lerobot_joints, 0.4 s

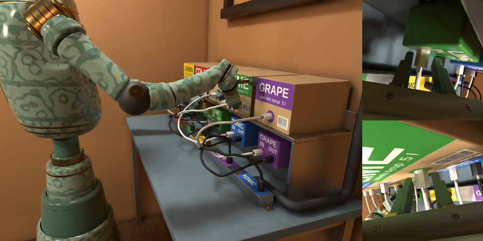R joints 42 27 -20 74 89 -74 40, 633 -213 1042, 53 60 -60, 2 -72 -70, 31. L joints 40 -4 -15 49 59 -53 24, 637 25 910, 53 -59 -61, 0 -72 70, 31. Torso joints 438. Base. Camera 154 -1053 1253, 29 91 -28, 95 -31 -1
{"right_j1.pos": 42.3, "right_j2.pos": 26.7, "right_j3.pos": -20.4, "right_j4.pos": 74.0, "right_j5.pos": 88.8, "right_j6.pos": -74.4, "right_j7.pos": 39.9, "right_grip.pos": 28, "left_j1.pos": 39.8, "left_j2.pos": -3.8, "left_j3.pos": -15.1, "left_j4.pos": 49.4, "left_j5.pos": 58.6, "left_j6.pos": -53.0, "left_j7.pos": 23.9, "left_grip.pos": 28, "t1.pos": 438.5, "forward.pos": 0.0, "left.pos": 0.0, "turn_left.pos": 0.0}

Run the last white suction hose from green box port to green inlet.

{"right_j1.pos": 39.4, "right_j2.pos": 31.9, "right_j3.pos": -20.2, "right_j4.pos": 83.6, "right_j5.pos": 88.2, "right_j6.pos": -76.7, "right_j7.pos": 49.8, "right_grip.pos": 28, "left_j1.pos": 35.2, "left_j2.pos": -0.3, "left_j3.pos": -14.6, "left_j4.pos": 71.7, "left_j5.pos": 54.6, "left_j6.pos": -69.5, "left_j7.pos": 44.9, "left_grip.pos": 28, "t1.pos": 438.5, "forward.pos": 0.0, "left.pos": 0.0, "turn_left.pos": 0.0}
